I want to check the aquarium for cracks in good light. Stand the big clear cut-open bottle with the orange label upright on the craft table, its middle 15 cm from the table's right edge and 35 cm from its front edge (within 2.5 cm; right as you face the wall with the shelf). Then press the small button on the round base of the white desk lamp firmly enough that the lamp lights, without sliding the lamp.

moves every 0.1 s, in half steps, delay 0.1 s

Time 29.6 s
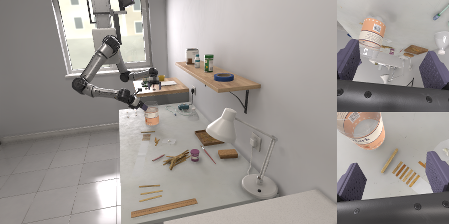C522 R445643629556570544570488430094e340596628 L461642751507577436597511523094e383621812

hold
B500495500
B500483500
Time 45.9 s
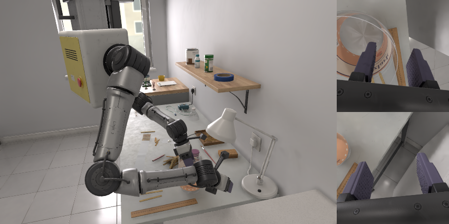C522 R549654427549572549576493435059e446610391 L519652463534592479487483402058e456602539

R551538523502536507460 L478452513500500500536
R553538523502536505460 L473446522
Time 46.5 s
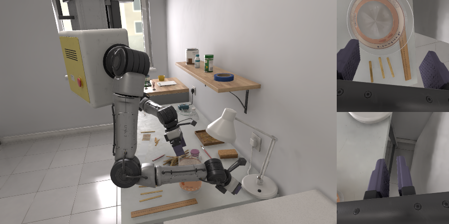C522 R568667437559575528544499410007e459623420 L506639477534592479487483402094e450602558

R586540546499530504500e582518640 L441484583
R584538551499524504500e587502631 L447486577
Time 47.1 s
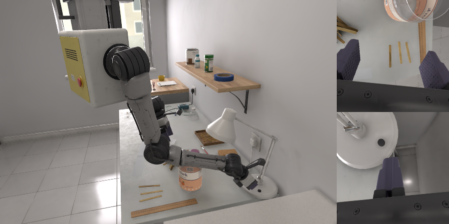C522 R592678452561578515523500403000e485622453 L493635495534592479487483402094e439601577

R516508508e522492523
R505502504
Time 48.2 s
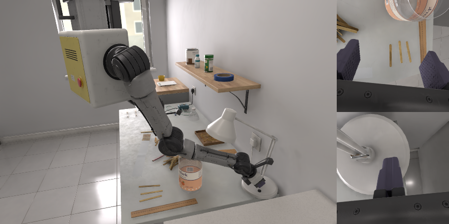C522 R604684460561578514522500402000e501616457 L493635495534592479487483402094e439601577

R500528500
R498520499
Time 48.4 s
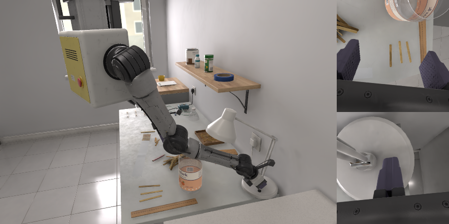C522 R605687461561578514522500402000e503616457 L493635495534592479487483402094e439601577

R502514501
R500512500
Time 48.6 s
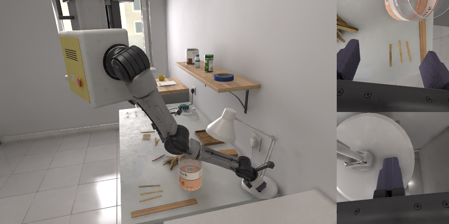C522 R605690460561578514522500402000e504615456 L493635495534592479487483402094e439601577

hold
R498506499
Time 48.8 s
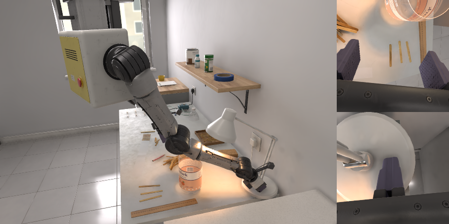C522 R605690460561578514521500402000e504615456 L493635495534592479487483402094e439601577

R498494499
R496480499
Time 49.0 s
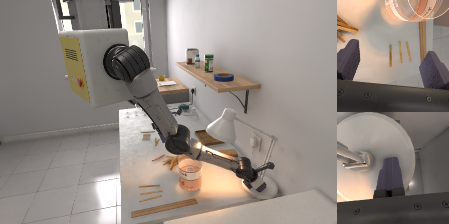C522 R605689460561578514522500402000e504616456 L493635495534592479487483402094e439601577

R496472501
R497472501
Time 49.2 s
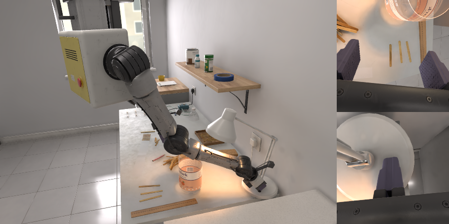C522 R605687460561578514522500402000e503616457 L493635495534592479487483402094e439601577

R500484500
hold
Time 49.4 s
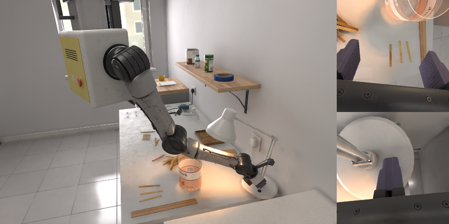C522 R604684460561578514522500402000e501616458 L493635495534592479487483402094e439601577

R500500500
hold
R499498497498500499540
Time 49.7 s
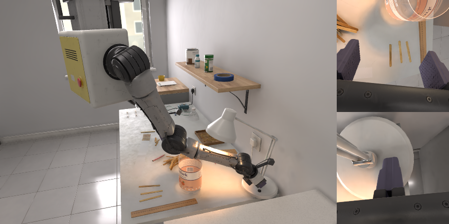C522 R604684460561578514522500402000e501617458 L493635495534592479487483402094e439601577

R486492491500500500540e477510492
R469484480500500500540
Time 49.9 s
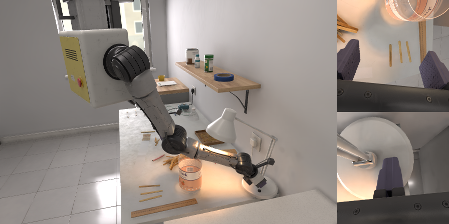C522 R604684460561578513522500402000e499617458 L493635495534592479487483402094e439601577

R447474464500500500540
R433466455500500500540
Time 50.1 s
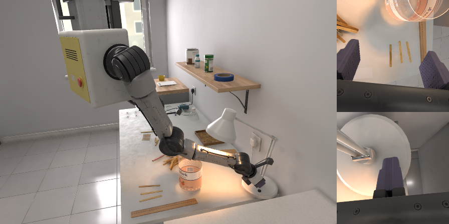C522 R601682458561578513522500402003e496619457 L493635495534592479487483402094e439601577

R425464450500500500540
R422464446500500500540e414518478
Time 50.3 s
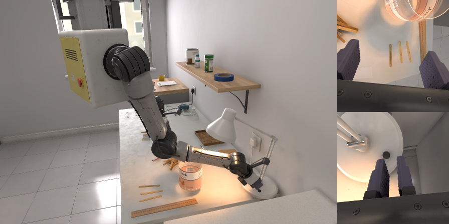C522 R592678452561578513522500402025e483622456 L493635495534592479487483402094e439601577

R423466447500500500540e418514473
R430470452501500498540
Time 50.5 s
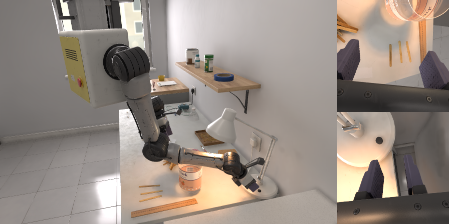C522 R586675448561578513521500402039e478623454 L493635495534592479487483402094e439601577

R447478464501500498540
R466484475500500500537
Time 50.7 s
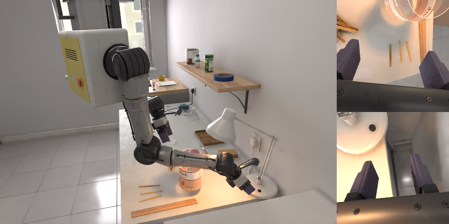C522 R578671442562578513521500402057e470624452 L493635495533592479487482402094e439601577

R485492488
hold
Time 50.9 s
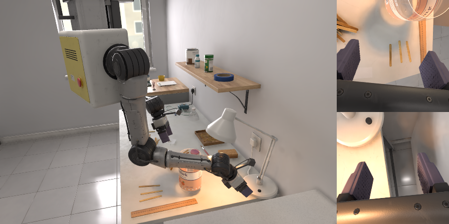C522 R574669439562578513521500402079e465625450 L493635495534592479487483402094e439601577

hold
hold
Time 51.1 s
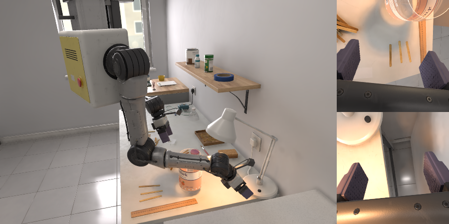C522 R573669439562578513522500402094e465625450 L493635495534592479487483402094e439601577

hold
hold
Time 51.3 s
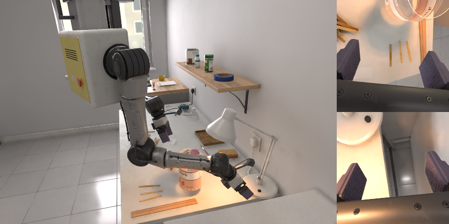C522 R573669439562578513522500402094e466625450 L493635495534592479487483402094e439601577

hold
hold
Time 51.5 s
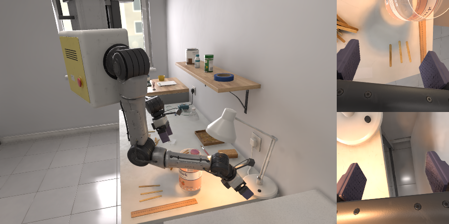C522 R574669439562578513521500402094e466625450 L493635495534592479487483402094e439601577

hold
hold
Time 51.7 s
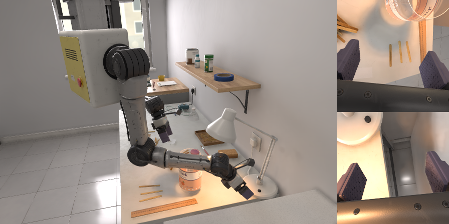C522 R574669439562578513521500402094e466625450 L493635495534592479487483402094e439601577

hold
hold
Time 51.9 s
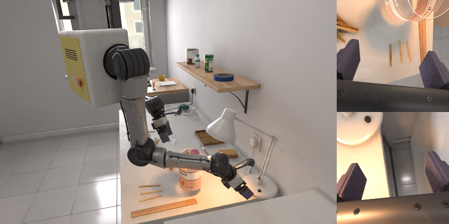C522 R574669439562578513521500402094e466625450 L493635495534592479487483402094e439601577

done
